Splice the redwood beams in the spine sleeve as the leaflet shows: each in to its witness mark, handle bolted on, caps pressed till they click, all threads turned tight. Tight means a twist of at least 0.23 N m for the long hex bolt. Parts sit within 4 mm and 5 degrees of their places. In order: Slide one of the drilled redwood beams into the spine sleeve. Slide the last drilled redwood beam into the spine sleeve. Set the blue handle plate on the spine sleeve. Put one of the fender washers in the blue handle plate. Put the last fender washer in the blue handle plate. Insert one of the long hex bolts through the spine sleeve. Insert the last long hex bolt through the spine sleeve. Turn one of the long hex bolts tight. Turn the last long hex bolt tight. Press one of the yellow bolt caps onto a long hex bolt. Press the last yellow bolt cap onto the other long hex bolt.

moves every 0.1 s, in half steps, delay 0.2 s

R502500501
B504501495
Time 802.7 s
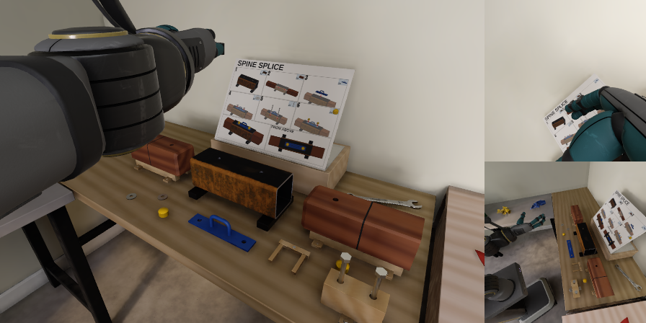C529 R477507346447499585585504553081t513490603i518589604m503590605e460517217

B515502483
B530503466
B543503450
B553504438
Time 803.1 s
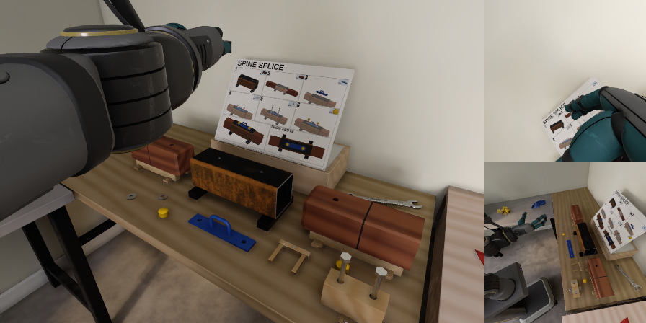C529 R481507348450499586586504550081t513490603i518589604m503590605e460517219

B559504432
B562504429
R504500501 B559504432
B552504439
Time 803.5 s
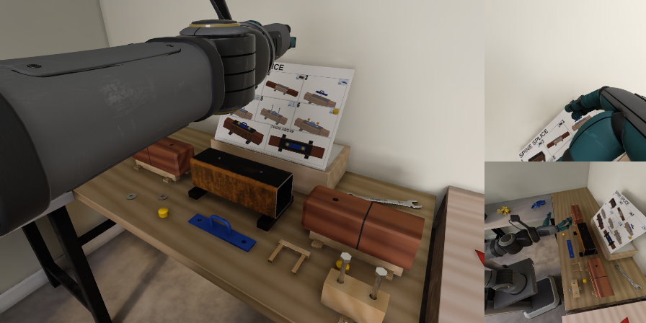C529 R506508367466499594594504534081t513490603i518589604m503590605e463517241

B542504451
B529503466
B514501483
hold
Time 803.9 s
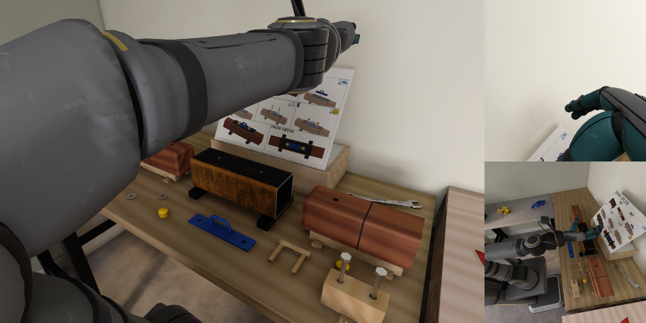C529 R532508378482499598598504518081t513490603i518589604m503590605e468517262

hold
hold
hold
hold
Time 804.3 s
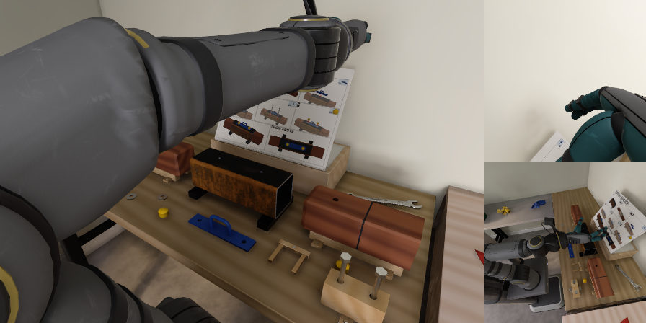C529 R535507378484499599599504516081t513490603i518589604m503590605e470517266

hold
R521522495495494496500t500501501i500499501m500498500
R545546489489488494500t500507501i500493501m500493500
R573576480483478489500t500511501i500488501m500488500
R593596475478472485500t500513501i500490500m500488500
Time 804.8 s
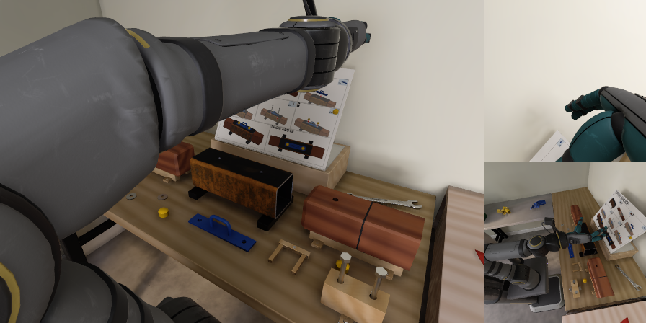C529 R535508378483500599598504517081t513490603i518589604m503589605e470517266

R605612471475468482500t500506500i500494499m500494500
R610620468475468482500t500505500i500500499m500495500
R613622467473466481500t500501500m500499500
R613624467473466481500t500510500i500495500m500496500
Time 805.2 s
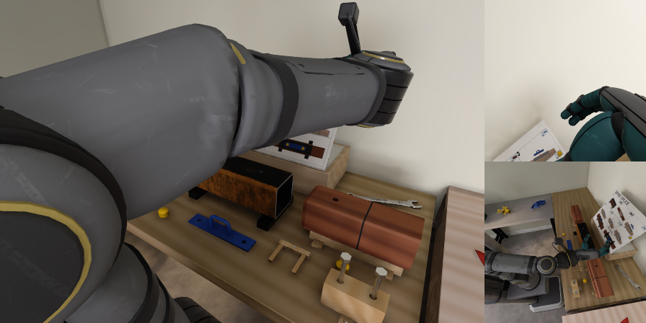C529 R548522375470512595595499530062t513502605i518576606m503577605e477514272

R613624467471464481500t500502500i500498500m500498500
R613624467473466481500t500506500i500496500m500497500
R613624467473466481500t500497500i500501500m500499500
R612626469473466481500i500501500m500501500
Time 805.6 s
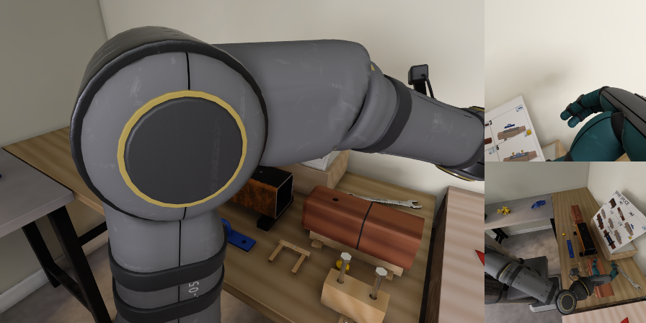C529 R565542369456530585588495548053t513508605i518573606m503574605e493513289

R612626469473464481500i500501500m500501500
R610628468473464481500
R607626470473466481500
R600620471475470482500
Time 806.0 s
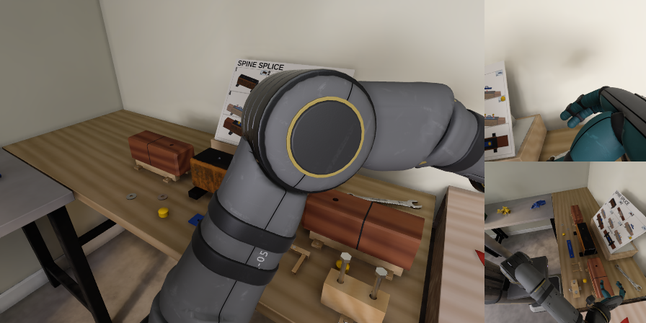C529 R583562363445547569576495565056t513506605i518574606m504574605e515522305

R578612480480476486500
R552598487486484491500
R526566493
R511534498
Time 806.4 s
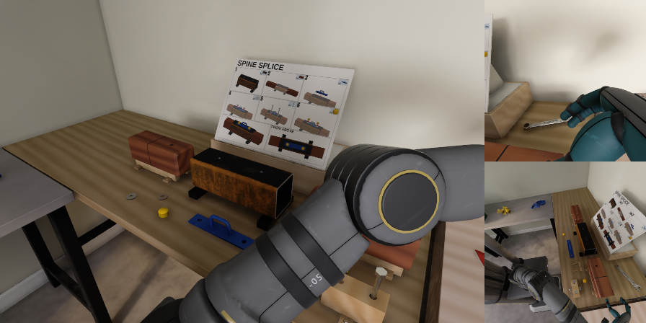C529 R599582358439561550563499578056t513505605i518574606m503574605e536542308

hold
hold
hold
hold
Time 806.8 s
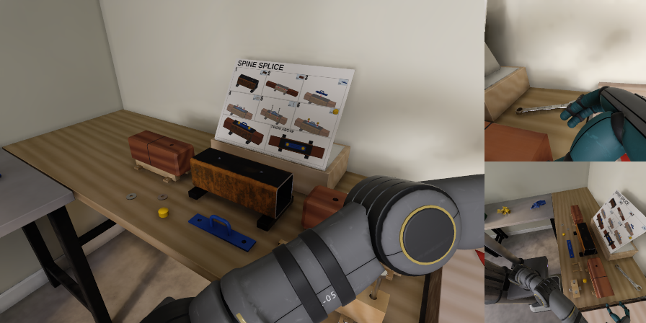C529 R602591357438564546560500580056t513505605i518574606m503574605e540549307

hold
R496524500
R491550501
R489574502
R486582503
R483576504
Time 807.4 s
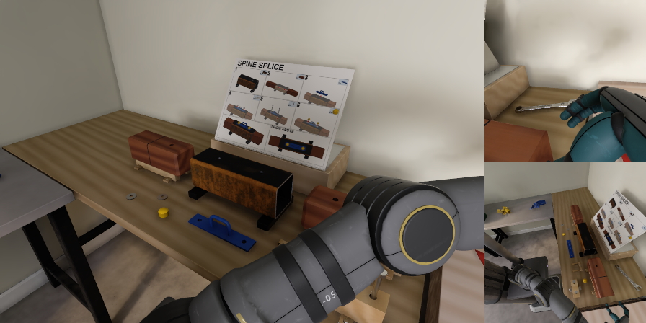C529 R602594357439564546560500580056t513505605i518574606m504574605e540549308

R480564508
R474540514
R470522519
R466508523
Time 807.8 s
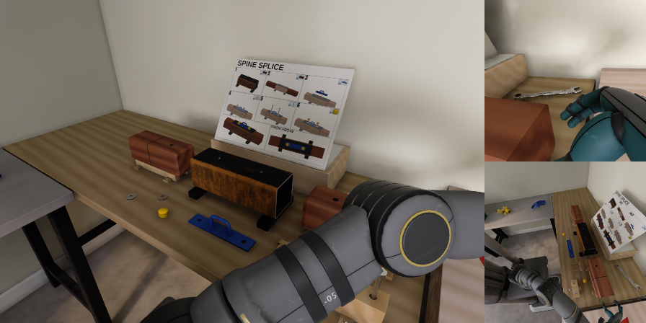C529 R599606358439564546560500580056t513505605i518574606m503574605e541551309

R463502525e475474523
R454500532
R440500540
R435500544i501499500
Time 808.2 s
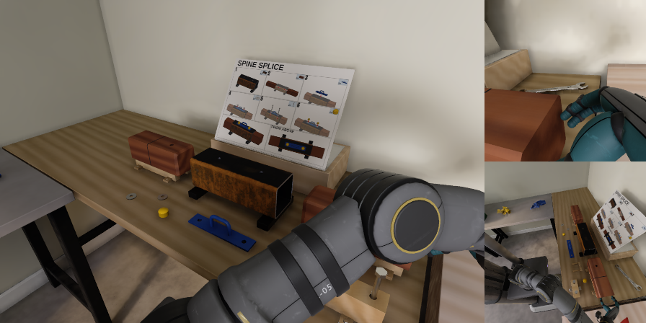C529 R594609361439564546560500580056t511505605i517574605m503574605e537547313

R435500542t503500500
R442500540
R446500537
R446498537t503500500
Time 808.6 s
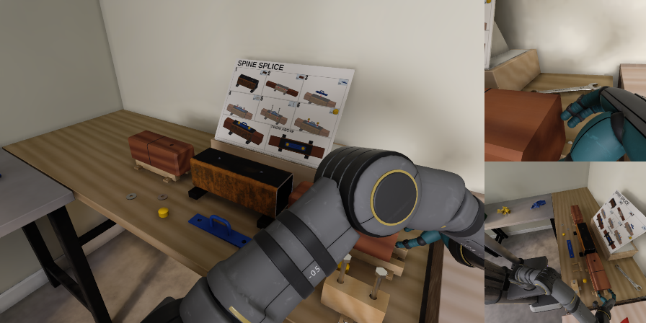C529 R586609367439564546560500580057t511505604i517574605m504574605e533543315

R440498540
R431500547t504500500
R423498552i501499500
R420498555t504501500
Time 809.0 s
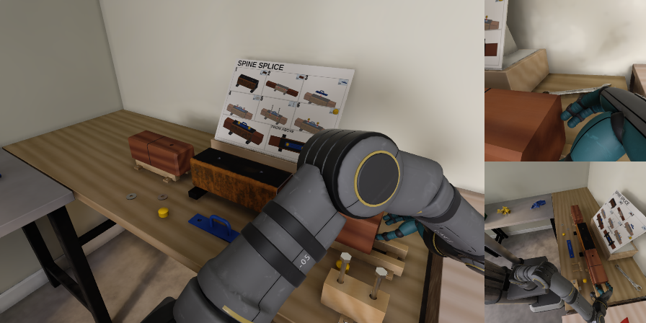C529 R578609372439564546561500580057t511505604i517574605m504574605e528538317

R417498557e452472514
R418500555i501500500
R420500554
R434500546
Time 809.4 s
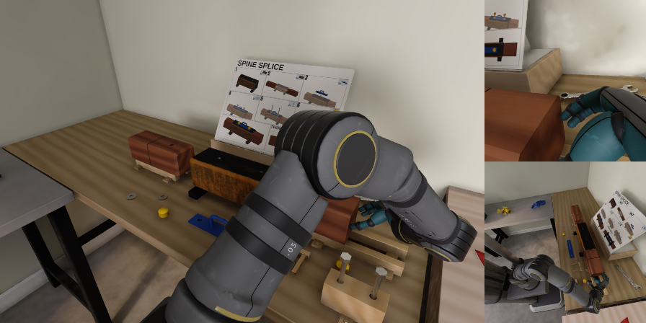C529 R566609380439564546560500580056t513505604i518573605m503574605e521533318

R449500534
R468498522
hold
Rt501500501i500501500
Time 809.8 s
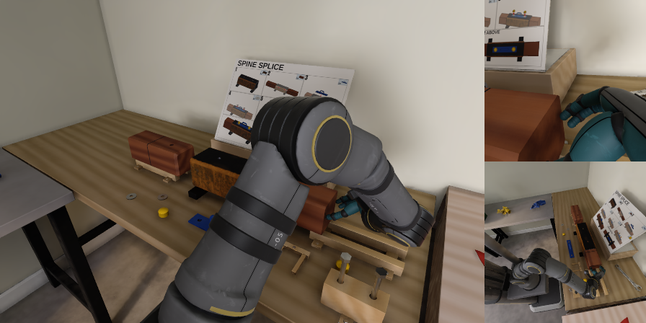C529 R555609388439564546560500580056t514505604i518573605m504574605e515530320

hold
hold
hold
Rt501500500
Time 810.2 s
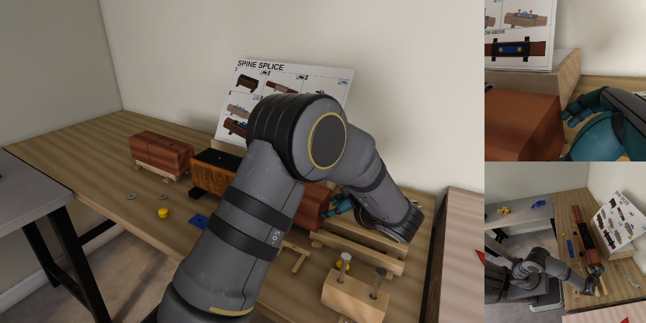C529 R553609389439564546560500580056t513505605i518574605m503574605e514530320

Rt500502500i499497500m500498500
R506490496m500499500
R517470489t500499500i500501500m500502500
R523440485t499495500i500506500m500505500
R518410487t499493499i500507500m500506500
R509394493
R503392497
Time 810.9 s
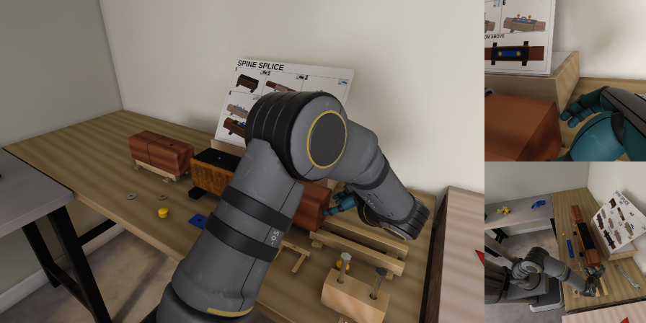C529 R555604388439564546560500580060t513504605i518576605m503576605e513527317

R503414499t500499500
R502448501
R502476501
hold
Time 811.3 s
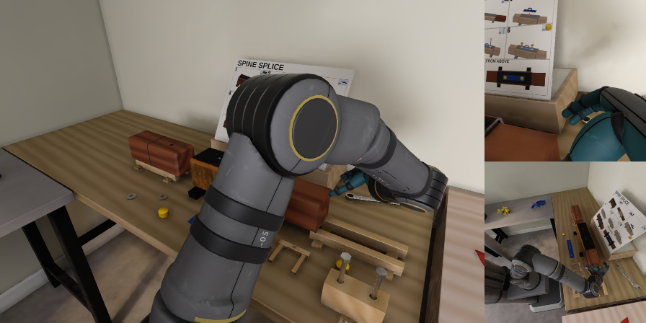C529 R555589387439564546560500580067t512499604i517579605m503579605e509523313

hold
hold
hold
B500504500
B500512500
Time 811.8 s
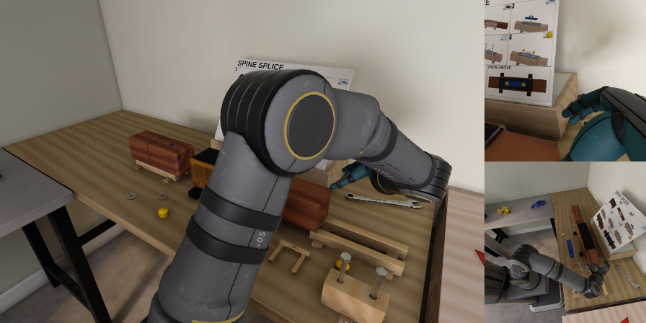C529 R556586387439564546560500580067t512500604i517579605m503579605e508522312

B500522500
B500531500
B500539500
B500546500
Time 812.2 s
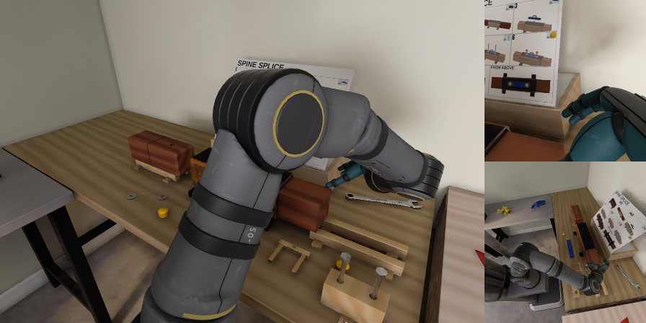C529 R552586390439564546560500580067t512500604i517579605m503579605e505522315

B500553500
B500559499
B500564499
B500568500
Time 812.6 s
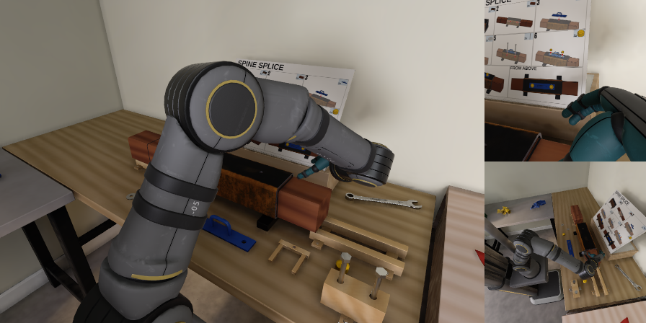C529 R537586400439564546560500580067t512500604i517579605m503579605e489522325

B500571500
B500572500
B500573500
B500573500
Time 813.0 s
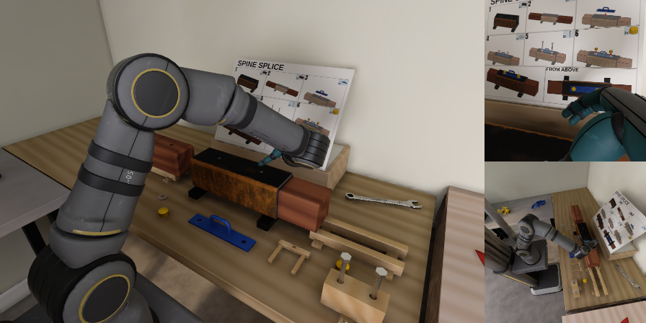C529 R514586416439564546560500580067t512500604i517579605m503579605e466522341

B500571499
B500568499
B500564500
B500559500
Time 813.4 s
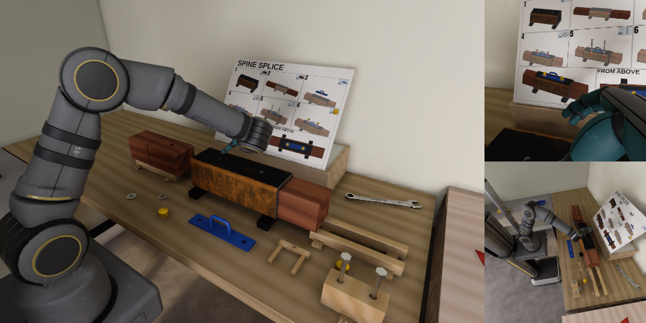C529 R488586433439564546560500580067t512500604i517579605m503579605e441522358

B500552500
B500546500
B500538500
B500530500
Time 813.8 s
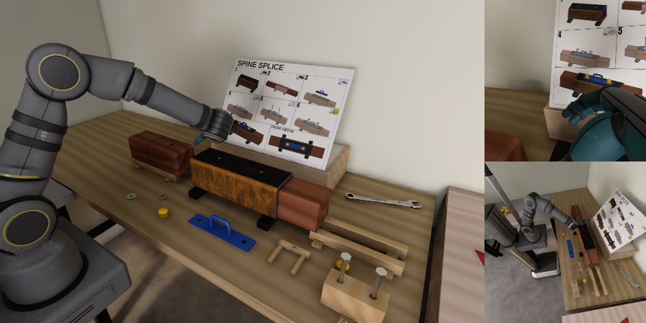C529 R468586448439564546560500580067t512500604i517579605m503579605e421522372

B500521500
B500513500
hold
hold
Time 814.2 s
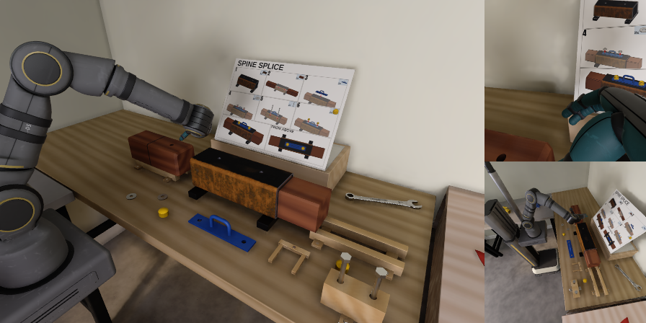C529 R457586455439564546560500580067t512500604i517579605m503579605e410522380

hold
hold
hold
R480498514493498489500t500505500i500495500m500496500
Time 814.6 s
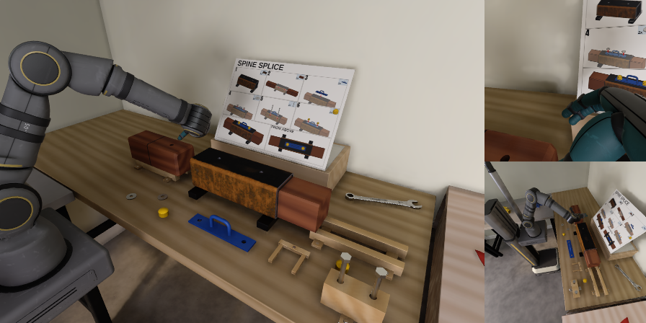C529 R456586455439564546560500580067t512500604i517579605m503579605e409522380

R455496530487498478500m500495500
R423494552477496464500t500501500i500499500m500499500
R401494566470494455500t500509500i500494500m500497500
R384492576465494446500t500502500i500499500
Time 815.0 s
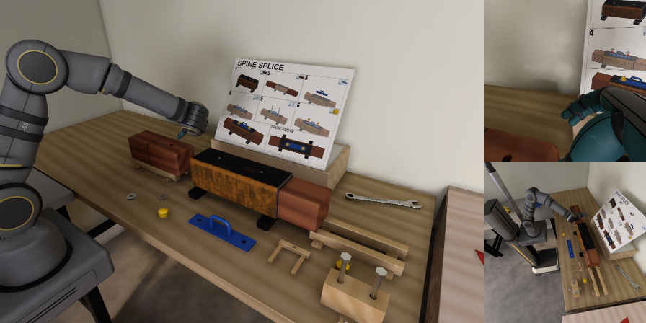C529 R454586457441568544560500580061t513503604i517575605m503576605e407521380

R376492582463492444500t500509500i500494500m500496500
R372490585465492440500t500498500i500501500m500499500
R371490589465492440500
R373490589465492438500i500503500m500501500
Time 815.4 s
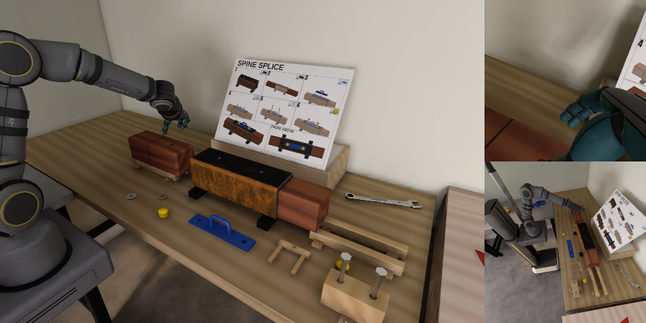C529 R437586468461588527557500582053t513507605i517572605m504573605e395517377

R370490590465492438500e394538572
R371492589464492437500
R369492588464494437500
R371494584465494438500
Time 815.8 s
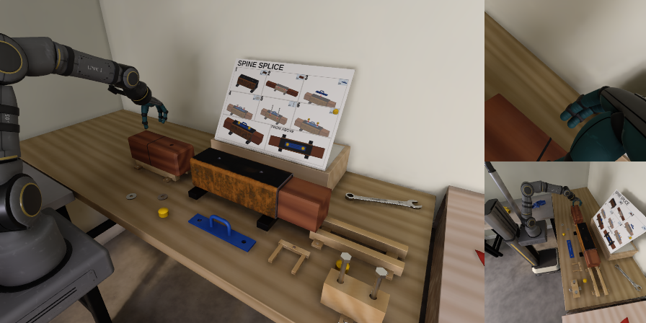C529 R418586481491599507552499585055t512506605i517573605m504573605e383519384

R379500579468494443500
R404520558474494456500
R435536538483496470500
R467534520
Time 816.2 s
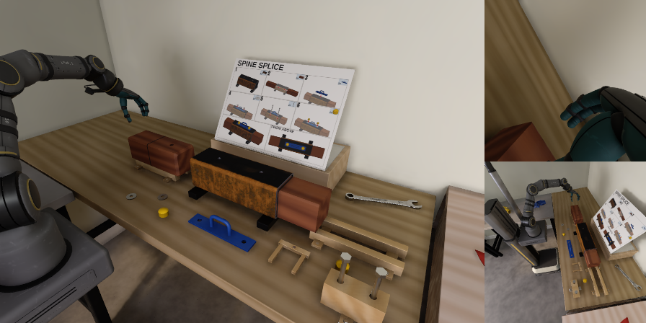C529 R398585495525596487549500587056t512505605i517574605m504573605e367533399

R486520508
hold
hold
hold
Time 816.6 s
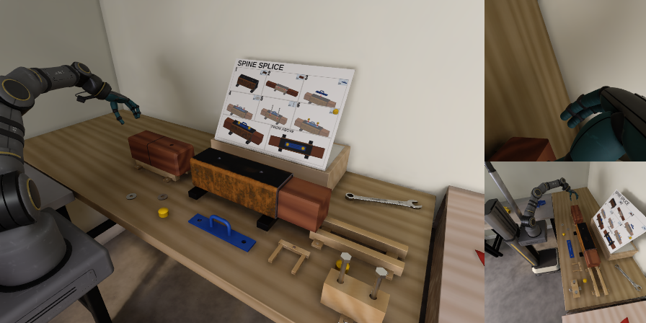C529 R390590500537591480548500588056t513505605i517574605m504573605e363544406

hold
hold
R504498500
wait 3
R504522495498500499500
R505548491
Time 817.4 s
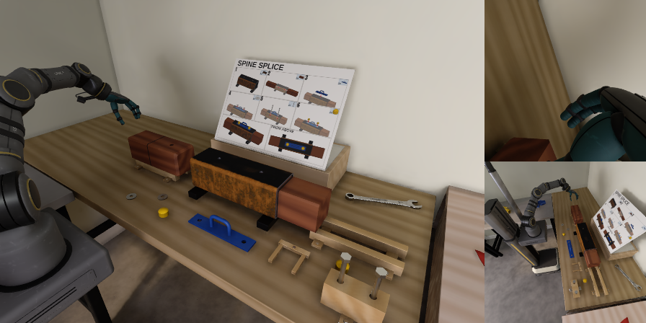C529 R390590500537591480547500588056t513505605i517574605m504573605e363544406

R506572489
R509580488500498500500
R514572486
R519558484
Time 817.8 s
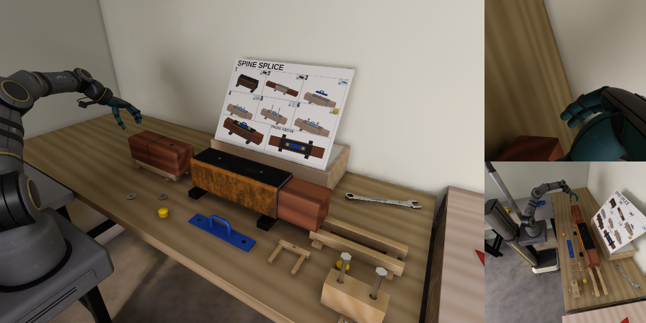C529 R391596499537590479547500588056t513505605i517574605m504573605e362544406

R524536481
R529520479
R534506477
R540502472
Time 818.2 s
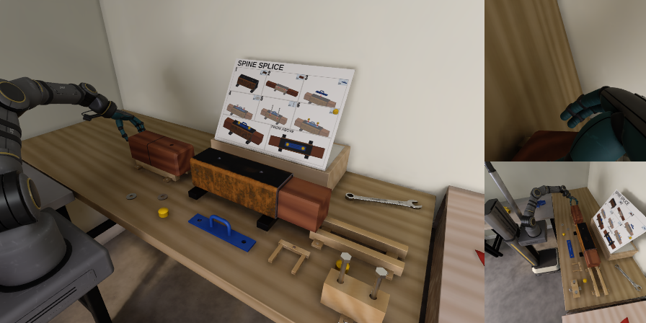C529 R393606497538590480547500588056t513505605i517574605m504573605e360545405

R549500467
R561500461
R565498458
R565498458t497499500
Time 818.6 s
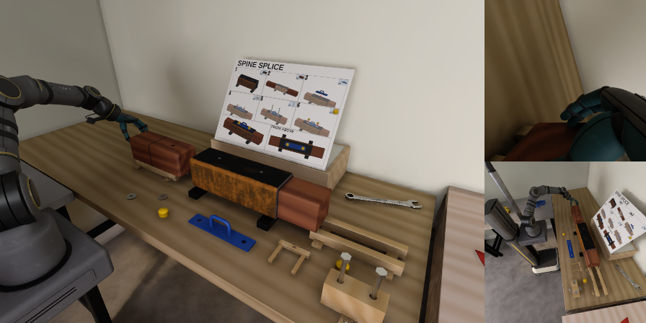C529 R398607493538591480546500589056t515506605i517574605m504574605e360541403

R560498460t496499500m498499500
R556498463
R556500463t496499499
R559500462t496500499
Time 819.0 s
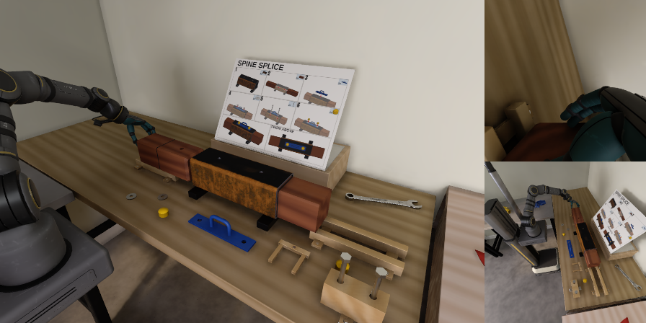C529 R408607487537591480546500589056t515505605i517574605m504574605e362536400

R570500456
R587498445t494499500
R585498444t495499500
R582500445
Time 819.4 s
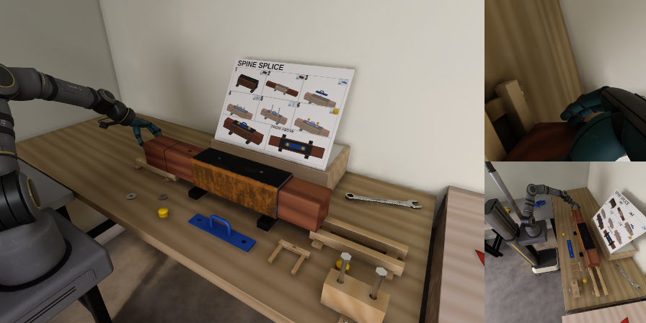C529 R416607481537591480546500589056t514505604i517574605m504574605e365532398

R582500447
R579498448t497500500
R567498457
R553498466t498500500
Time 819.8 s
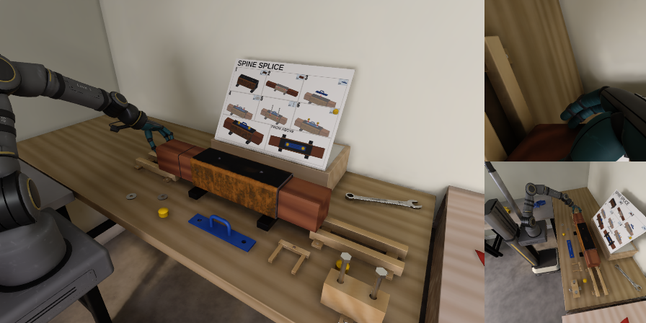C529 R428607473537591480546500589057t512505604i517574605m503573605e369528395

R534498478
Rt499500500m501500500
R511500493
hold
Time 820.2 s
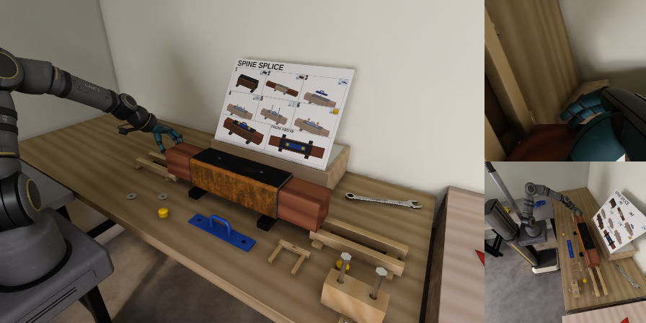C529 R437607467537591480547500589056t511505605i517574605m503573605e373526393

hold
Rt499500500
hold
hold
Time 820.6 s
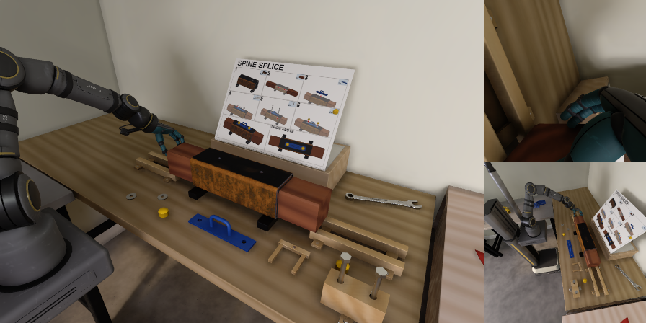C529 R438607466537590480547500588056t511505605i517574605m504573605e374526393

Rt501500500
hold
R500500500
Rt501500500
R500500500
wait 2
R491478507t500505500i500495500m500494500
R480456514t500511500i500489500m500489500e490494486
R480432514t500504500i500497500m500499500
R488422508t501515498i500491499m500496499
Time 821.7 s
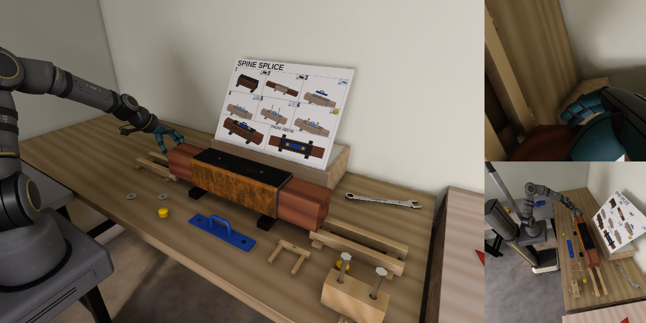C529 R438606466538590480547500588055t512505605i517573605m504572605e374526393

R497438503t500502500i500497500m500497500
Rt500503500i500496500
Rt500505500i500495500m500497500
Rt501518496i500488498m500495499
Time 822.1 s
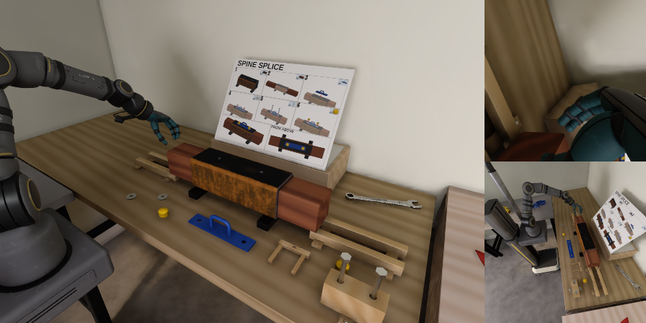C529 R435596468538591480547500588035t513517604i517563605m504566605e373523389

Rt500499500i500501500m500499500
Ri500504500
B496500500
B483499501
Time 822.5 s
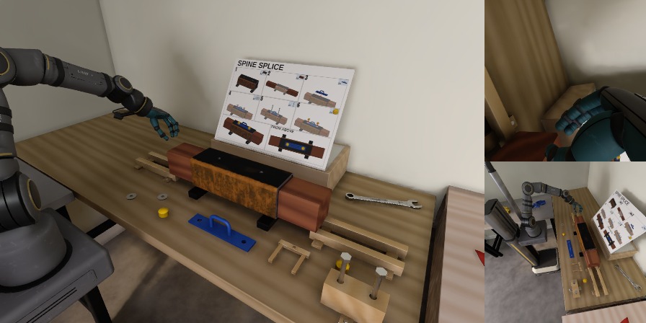C529 R435594468538591480547500588020t513526603i517556604m504561605e374523388

B467498502
B456497503
B455497503
B463498502
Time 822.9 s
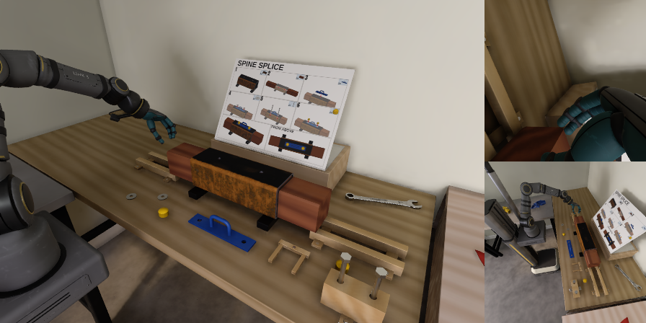C529 R432594463537590480546501589034t513516604i517562605m504562605e370523383

B479499501
hold
hold
hold
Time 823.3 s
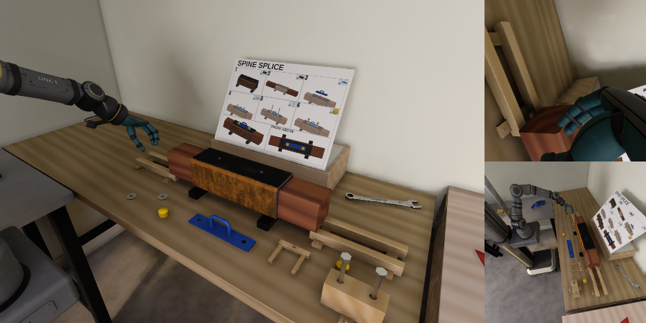C529 R422593449538590481546500589034t513516604i517563605m504562605e362523369

hold
hold
hold
R506500496502500501500
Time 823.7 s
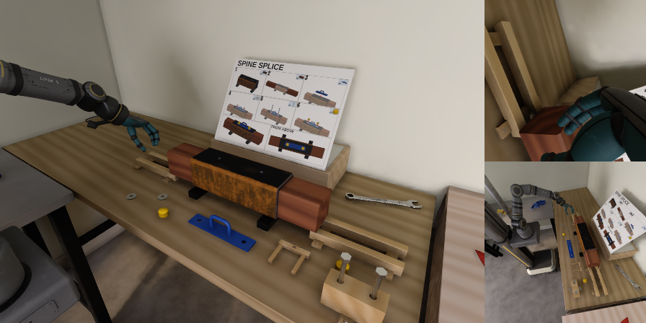C529 R423594450538591480546500589034t513516604i517563605m504562605e362523370

R521504478509500499500
R540512455517498500500
R564520426529498498500
R581528404537496499500
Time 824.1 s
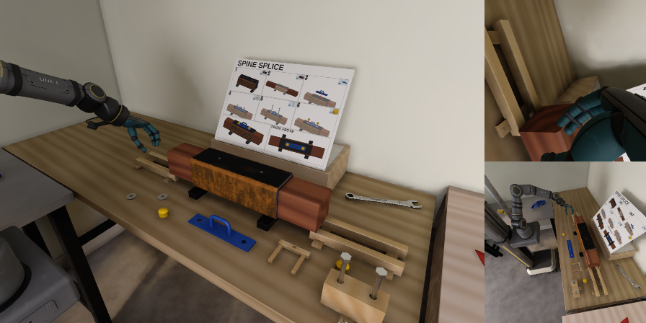C529 R424594449538591482546498589034t513516604i517563605m504562605e362522369

R593532387543496499500
R598536379545496500500
R604536376547496500500
R606536375548498498500
